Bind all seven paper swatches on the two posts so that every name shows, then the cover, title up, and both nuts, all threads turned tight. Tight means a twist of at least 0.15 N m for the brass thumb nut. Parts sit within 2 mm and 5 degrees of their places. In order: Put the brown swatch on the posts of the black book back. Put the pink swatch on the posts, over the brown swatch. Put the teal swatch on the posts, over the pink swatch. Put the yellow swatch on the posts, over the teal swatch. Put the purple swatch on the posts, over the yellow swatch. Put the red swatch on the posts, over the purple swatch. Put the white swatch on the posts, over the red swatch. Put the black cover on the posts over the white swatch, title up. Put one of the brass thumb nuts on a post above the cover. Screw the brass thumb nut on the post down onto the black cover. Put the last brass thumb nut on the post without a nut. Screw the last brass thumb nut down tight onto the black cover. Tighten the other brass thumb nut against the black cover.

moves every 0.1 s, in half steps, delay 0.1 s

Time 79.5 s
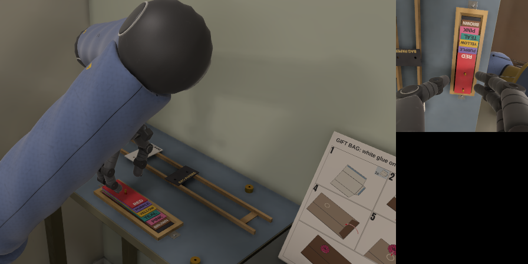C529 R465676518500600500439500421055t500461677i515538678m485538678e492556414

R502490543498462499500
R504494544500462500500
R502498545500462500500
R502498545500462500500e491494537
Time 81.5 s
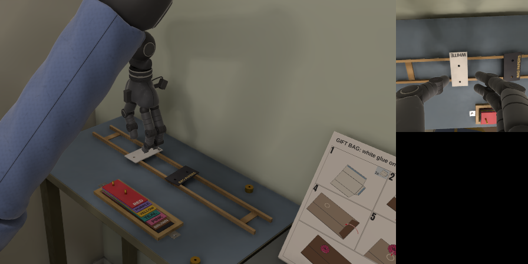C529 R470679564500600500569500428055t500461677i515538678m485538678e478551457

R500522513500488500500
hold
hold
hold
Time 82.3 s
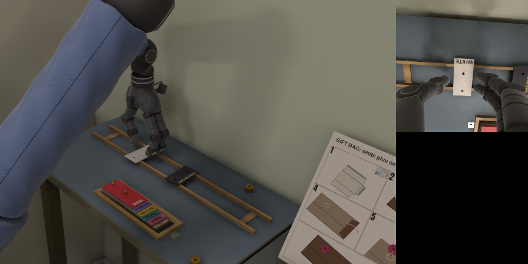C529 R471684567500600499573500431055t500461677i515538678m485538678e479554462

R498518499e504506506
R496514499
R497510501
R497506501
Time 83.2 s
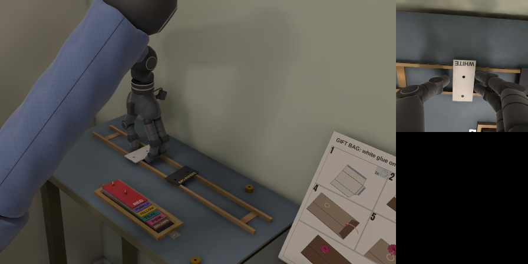C529 R471688567500600500573500431054t500461677i515537678m485538678e480555463

Rt500505500i500495500m500495500
Rt500505500i500495500m500495500
Rt500499500i500499500m500499500
Rt500501500
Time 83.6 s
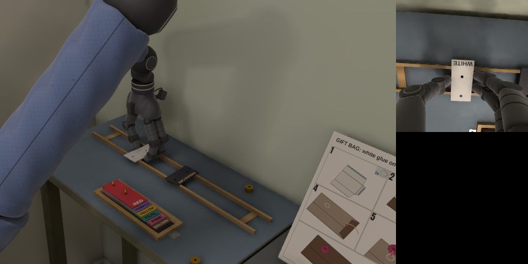C529 R471688567500600500573500431045t500465677i515533678m485533679e480555463

hold
Rt500503500i500499500m500499500
hold
hold
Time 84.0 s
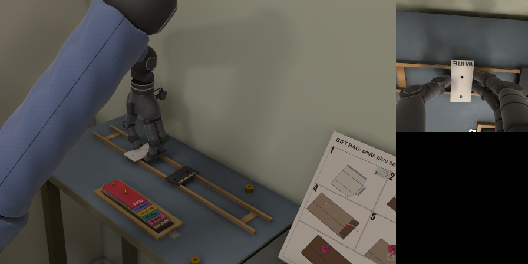C529 R471688567500600500573500431045t500466677i515533678m485533679e480555463

Rm500498499
R497496501
R497492501
R498482499
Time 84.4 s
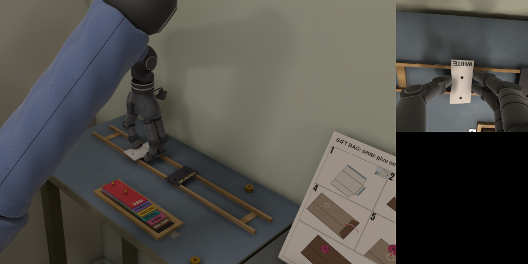C529 R471687567500600500573500431043t500466677i515533678m485532678e479555463

R498470499
R496462494502504501500
R495454484500514500500
R493456470500524500500
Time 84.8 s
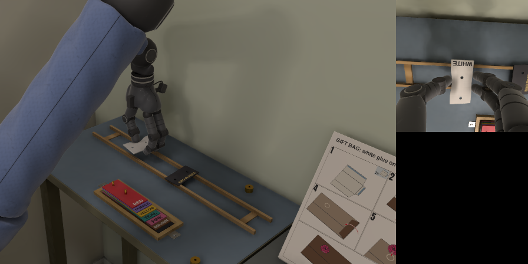C529 R471680565500600500570500428043t500466677i515533678m485532678e478552458

R491464465500532500500
R491478459500538500500
R492488457498538499500
R492494457498538499500e514502465
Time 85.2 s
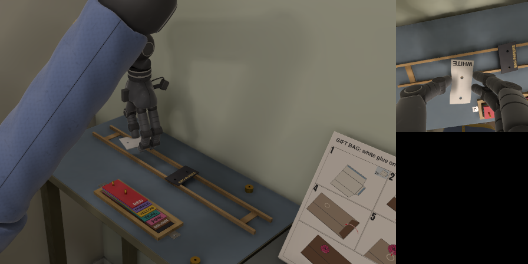C529 R470675557500600501549500413043t500466677i515533678m485532678e481551449

R492498457500538500500e516502465
R489498458500538500500
R490498456500538500500
R492500457500538500500
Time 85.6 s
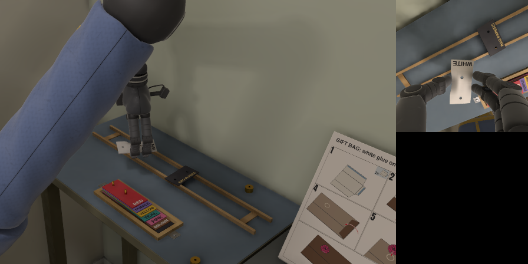C529 R468675547500600501523501403043t500466677i515533678m485532678e484551441

R492498457500538500500
R491498459498538499500
R491498459498538499500
R491498459500538500500e513506462
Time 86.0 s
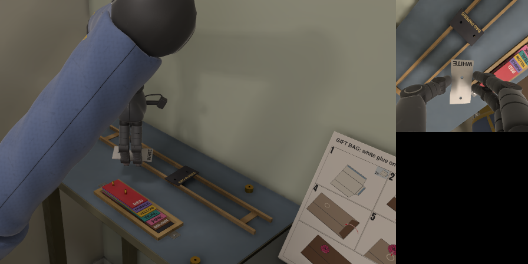C529 R467675538501600501494501400043t500466677i515533678m485532678e488553433

R492498457499538502500e512506460
R490496456499538502500
R489498458500538500500
R491500459498538499500
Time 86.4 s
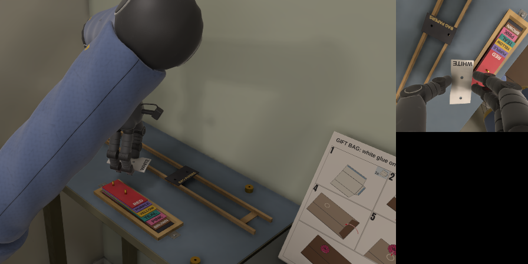C529 R465675529500600501466501406043t500466677i515533678m485532678e490554424

R492500457498538499500
R492502457500538500500
R492506457500538500500e512510460
R492516461499534502500e510510472
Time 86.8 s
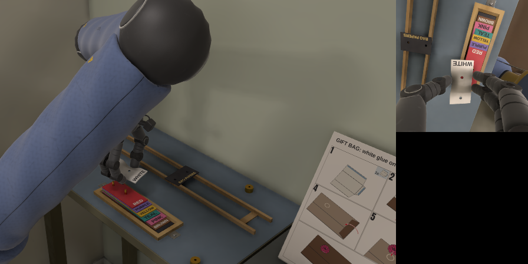C529 R464676519500600501441501419043t500466677i515533678m485532678e493556416

R493522472498526499500e515514482
R495520484500516500500e513516492
hold
R496500499
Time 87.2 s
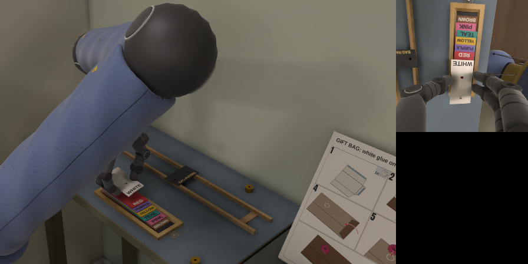C529 R464680515500600501431500428043t500466677i515533678m485532678e494558413

hold
hold
R496508499
R494516498
R496514501
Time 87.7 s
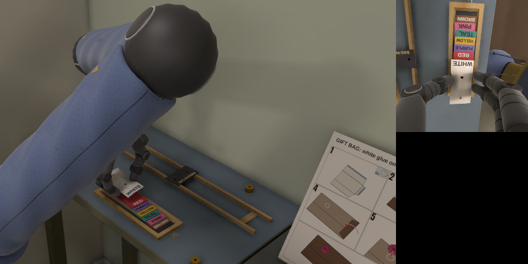C529 R463681515500600501431500428043t500466677i515533678m485532678e495559414

R497506501
R497504501
R496504499
R498506499
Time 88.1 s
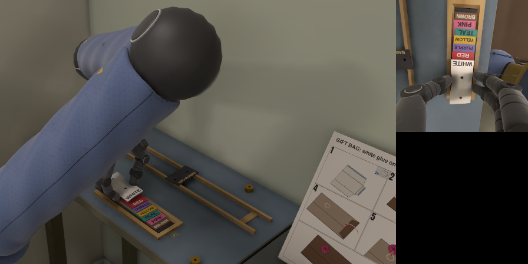C529 R463683515500600501431500428043t500466677i515533678m485532678e496560415

R497506501
R497506501498500499500
R496506501
hold
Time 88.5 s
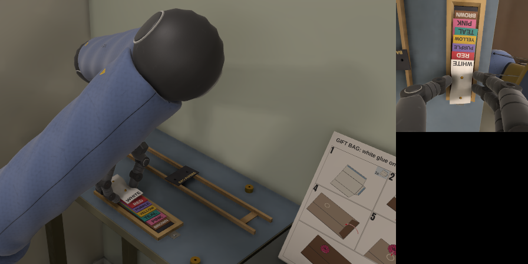C529 R463685515500600500431500428043t500466677i515533678m485532678e497560416

hold
hold
hold
Rt500501500m500500501
Rt500499500i500501500m500501500
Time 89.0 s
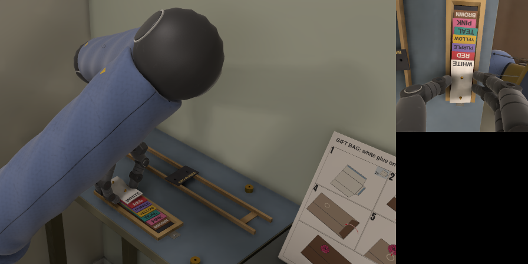C529 R463685515500600500431500428044t500466677i515533678m485532678e497560416

Rt500497500i500503500m500502500
Rt500496500i500504500m500504500
R497500501t500495500i500505500m500505500
Rt500496500
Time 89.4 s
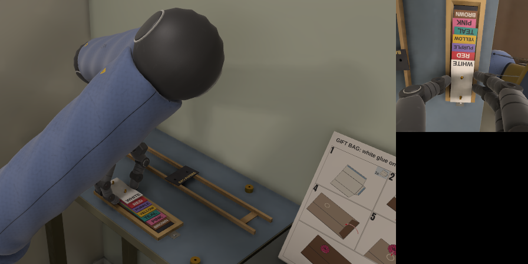C529 R463685515500600500431500428050t500463677i515536678m485535678e497560416

hold
hold
hold
R498486499
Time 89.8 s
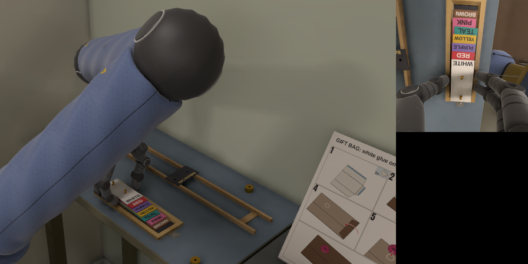C529 R463685515500600500431500428056t500460677i515538678m485538678e497560416

R498474499
R497466501
R499466502500498500500e487488483
R506470506500490500500
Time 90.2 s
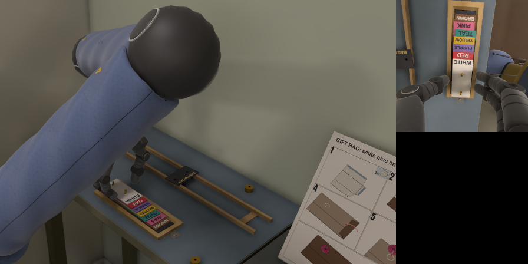C529 R463680515500600500431500427056t500460677i515538678m485538678e495558413

R513472511500480500500
R519480517500470500500
R525486519500464500500
R526490522498460499500e494494511
